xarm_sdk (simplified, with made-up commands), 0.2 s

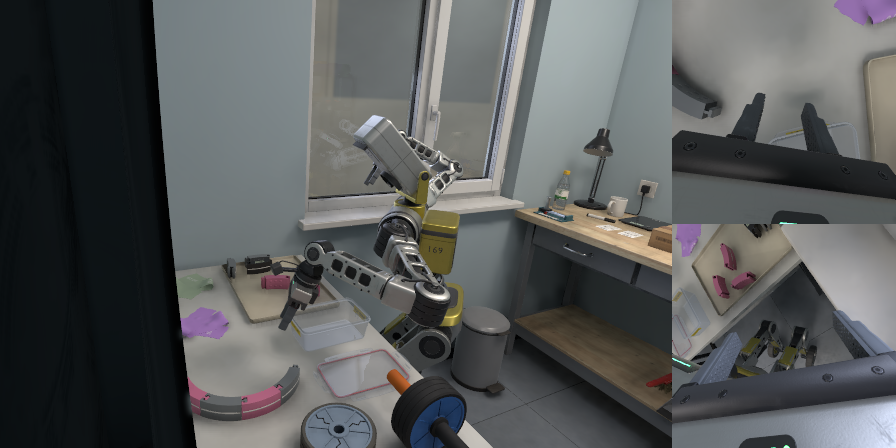R 240 -267 329, 38 40 -83, 37 -89 -26, 110. L 272 469 105, 37 15 -92, 35 -94 -1, 45. Base. Camera -124 1368 705, 27 -91 -32, -95 -31 6
right.set_servo_cartesian([239.6, -266.8, 329.3, -162.4, -29.3, 13.5])
right.set_gripper_position(850)
left.set_servo_cartesian([271.7, 468.9, 104.7, -179.4, -23.7, 20.4])
left.set_gripper_position(346)
base.move(0.0, 0.0, 0.0)

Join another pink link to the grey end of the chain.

right.set_servo_cartesian([239.7, -266.6, 329.5, -162.4, -29.3, 13.5])
left.set_servo_cartesian([289.7, 425.3, 104.9, -179.8, -23.3, 2.8])
base.move(-0.2, 0.0, 0.0)
